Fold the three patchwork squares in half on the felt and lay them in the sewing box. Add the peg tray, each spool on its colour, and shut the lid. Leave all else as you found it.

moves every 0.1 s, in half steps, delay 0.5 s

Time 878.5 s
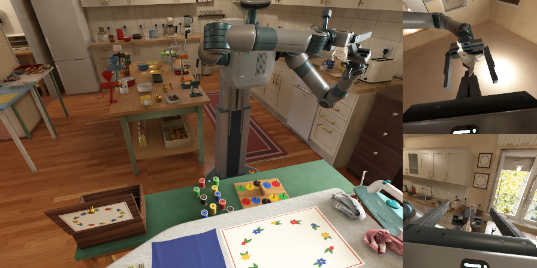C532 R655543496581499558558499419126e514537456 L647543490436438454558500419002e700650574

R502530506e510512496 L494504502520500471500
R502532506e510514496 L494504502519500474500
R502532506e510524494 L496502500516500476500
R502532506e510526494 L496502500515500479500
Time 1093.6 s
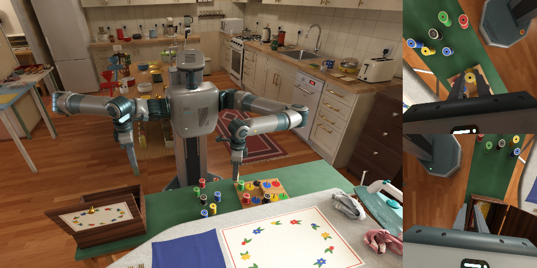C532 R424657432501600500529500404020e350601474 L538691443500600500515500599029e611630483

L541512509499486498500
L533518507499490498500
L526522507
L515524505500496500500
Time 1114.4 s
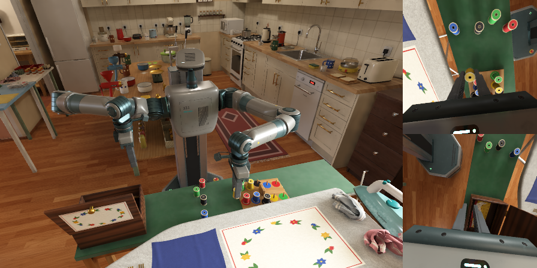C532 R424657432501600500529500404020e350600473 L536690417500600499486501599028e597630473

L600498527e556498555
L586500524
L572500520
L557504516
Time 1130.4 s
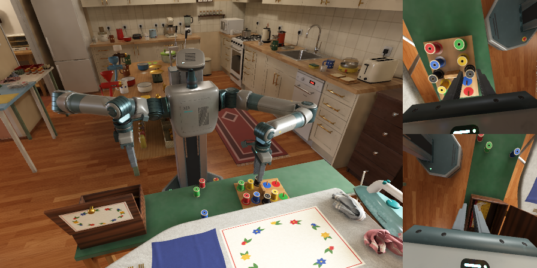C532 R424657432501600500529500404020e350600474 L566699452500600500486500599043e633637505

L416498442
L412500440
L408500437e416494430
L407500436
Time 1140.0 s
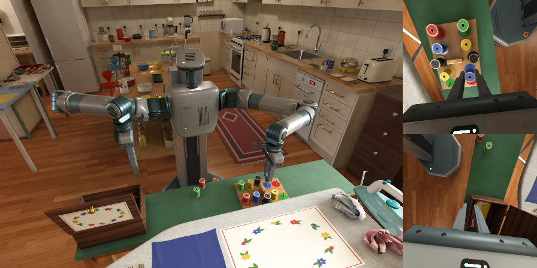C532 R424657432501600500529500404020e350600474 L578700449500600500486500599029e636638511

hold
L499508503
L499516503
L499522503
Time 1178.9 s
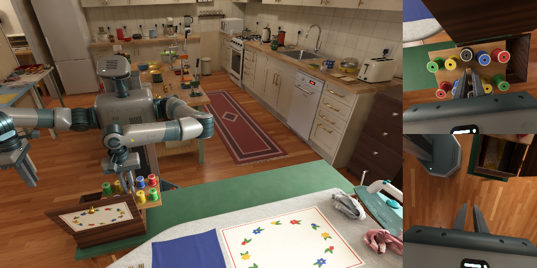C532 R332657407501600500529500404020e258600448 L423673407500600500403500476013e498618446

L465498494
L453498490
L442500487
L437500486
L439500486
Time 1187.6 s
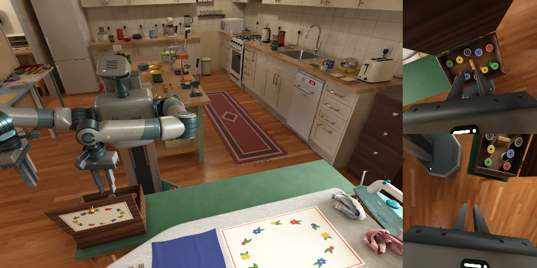C532 R332657407501600500529500404020e258600448 L405664402498600499400498501032e481614440

L529432482493546504500
L530432476493548504500e502464515
L529434472493548504500e502460518
L533438470493548504500e500466514
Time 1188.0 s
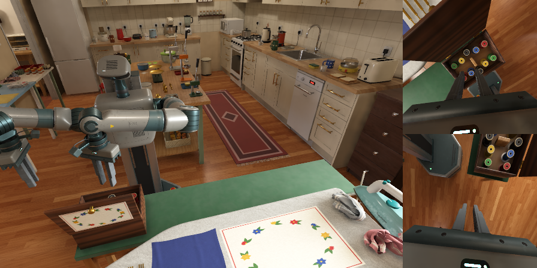C532 R332657407501600500529500404020e258600448 L409653401495600498404496526032e483608443

L533444467493548504500
L534458464493548504500
L534470460493546504500
L533482455493544504500
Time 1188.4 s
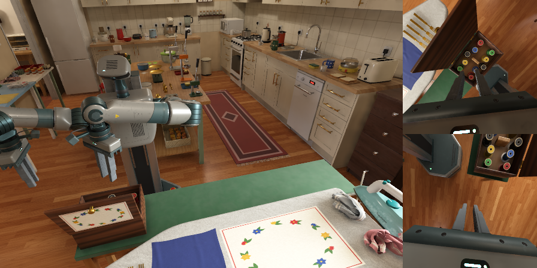C532 R332657407501600500529500404020e258600448 L413643398492600497414494551032e485603445

L533492451493544504500
L535496443495544503500
L536500437495546503500
L535500435495544503500
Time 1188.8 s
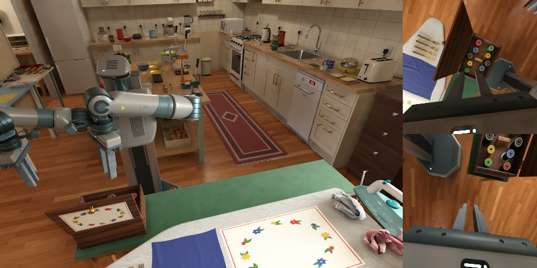C532 R332657407501600500529500404020e258600448 L418634392488599497431494572032e485598447

L534500438494540502500
L528500451494530502500
L521500466496522500500
L513500483
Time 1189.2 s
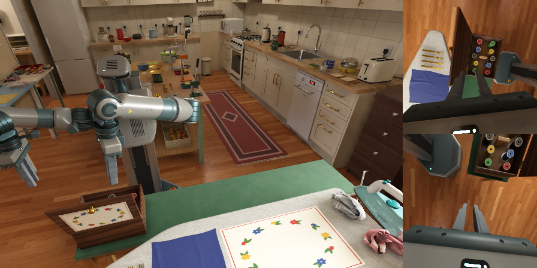C532 R332657407501600500529500404020e258600448 L424633383485599497451495587032e484600446

hold
L504498500
hold
hold
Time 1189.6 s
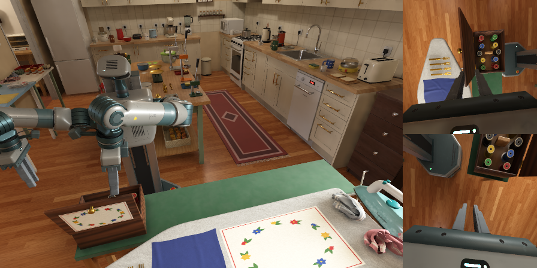C532 R332657407501600500529500404020e258600448 L429633373483598499471496596032e477602443

hold
hold
hold
L502498506
hold
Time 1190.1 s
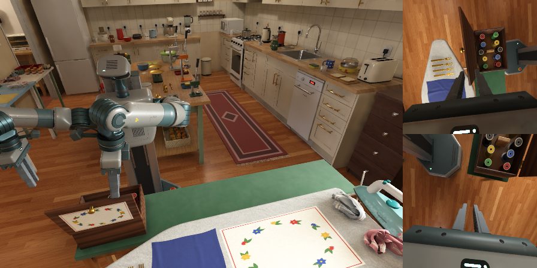C532 R332657407501600500529500404020e258600448 L430633371483598499475497597032e475602443

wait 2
L502512503
L501526502
L501544502e515524493
L499556503e522530493
L499554503
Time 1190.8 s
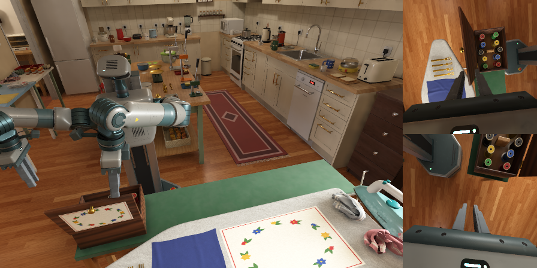C532 R332657407501600500529500404020e258600448 L430633371483599498475497597032e475602443

L500546504
L500528507
L500510512498502501492
L498498520497502499500
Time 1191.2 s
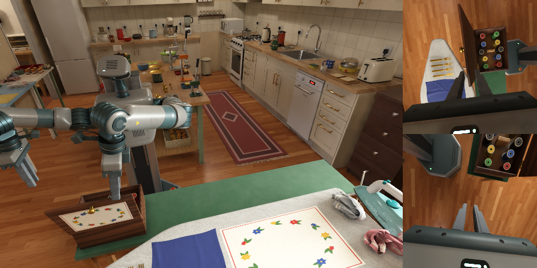C532 R332657407501600500529500404020e258600448 L430636371483599498475497597032e477604442

L498492527496500500496
L497490533494500499500
L496490535494500499497
L495490537494500499500
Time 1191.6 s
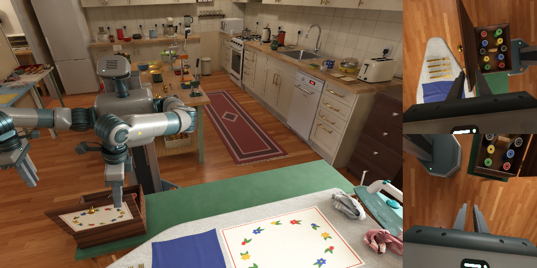C532 R332657407501600500529500404020e258600448 L429645371483599498475497597032e481608442

L491492539494500499500
L491494541493500497500
L490496544492500495500
L491498549489500493500e529490515
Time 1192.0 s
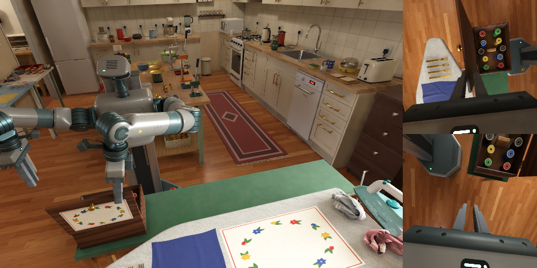C532 R332657407501600500529500404020e258600448 L429644374483599496475499597020e485608443

L491500553485500491500
L489502557481500488500
L489504557478500488500
L488506555479500490500
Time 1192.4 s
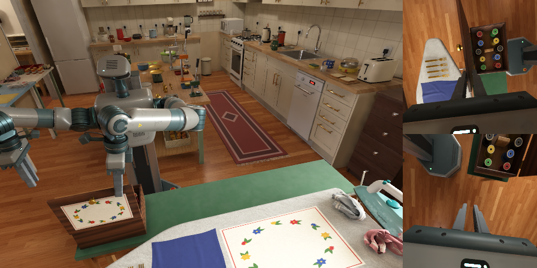C532 R332657407501600500529500404020e258600448 L427643380484599493475503597017e490608445

L489510554479498490503
L488514552482498490500
L489516550483498492500
L492514543486500492500
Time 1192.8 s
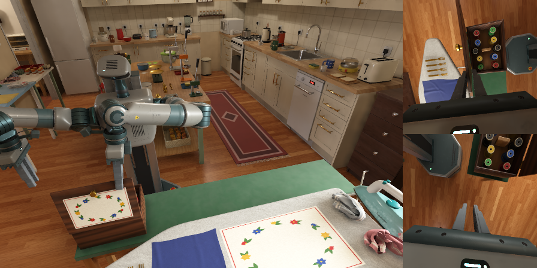C532 R332657407501600500529500404020e258600448 L426643388490598485475512596017e495606448

L495512534490500495500
hold
hold
hold
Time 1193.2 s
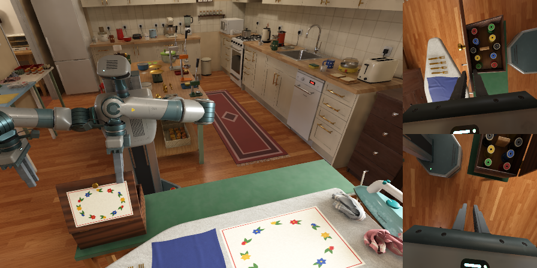C532 R332657407501600500529500404020e258600448 L423645396496596473476526594020e499604451

hold
L499502510497500499500
L496508517495500496503
L494514528490498495500e499492503
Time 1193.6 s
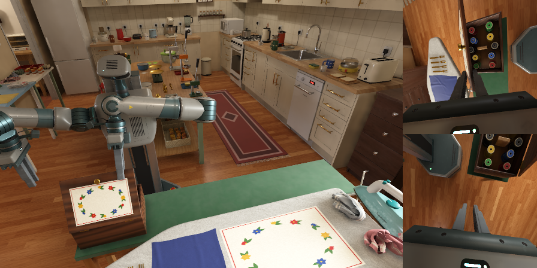C532 R332657407501600500529500404020e258600448 L422647402500594466477533591020e501603452

L494520535486498492500e497490502
L491526541483498492500e497490502
L491532546482498490503
L491536546482498490500
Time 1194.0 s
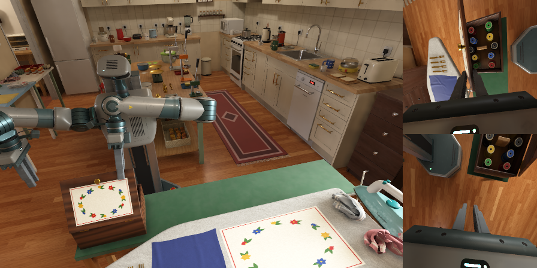C532 R332657407501600500529500404020e258600448 L422648402500594465477534591020e501603452

L491540546482498490500
L490546544482498490500
L492550543480498491504
L492552540482496490500
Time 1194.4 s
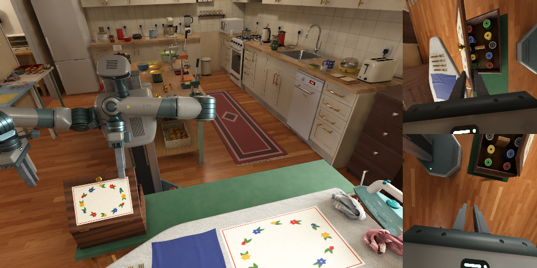C532 R332657407501600500529500404020e258600448 L420652408504591458477542588026e500602452

L494552535483498492500
L493550530486498492500e459496484
L494548525487498494500e463482490
L497542521489498498500e465482494
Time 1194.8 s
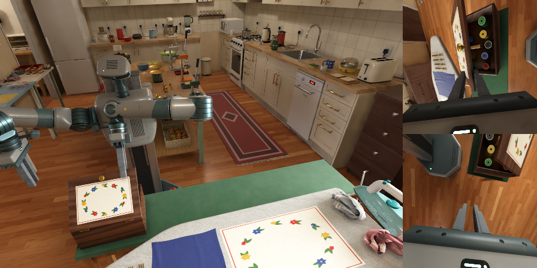C532 R332657407501600500529500404020e258600448 L419659415510585449479552583031e497601451

L497536518492500498500
L500530514492500498500
L500526512
L501522509494500499500
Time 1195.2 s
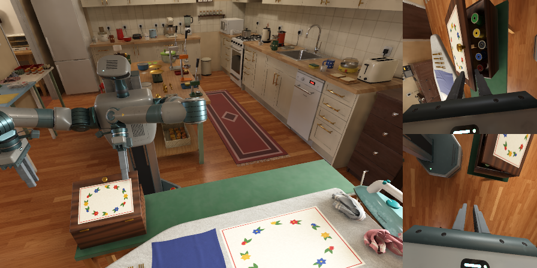C532 R332657407501600500529500404020e258600448 L417667420515579441481561577030e491602448

L500514507
L500508504
hold
hold
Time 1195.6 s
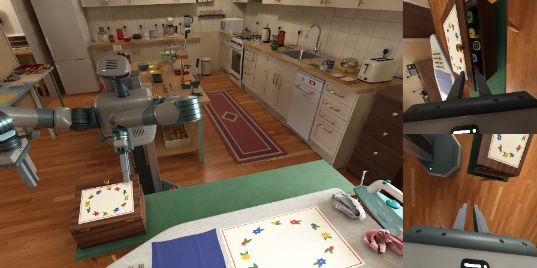C532 R332657407501600500529500404020e258600448 L417674422516575436481566573030e485600446

hold
hold
hold
hold
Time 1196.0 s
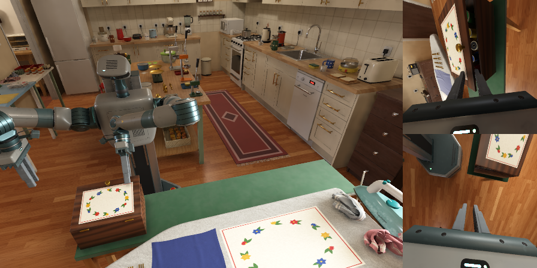C532 R332657407501600500529500404020e258600448 L417676423517574435482567572031e483602445

hold
L501502502
L499506503
L499510506
L500512507
L499512510e489500498
L500512512e489488502
L499508513e480480506
L499506513e481476507
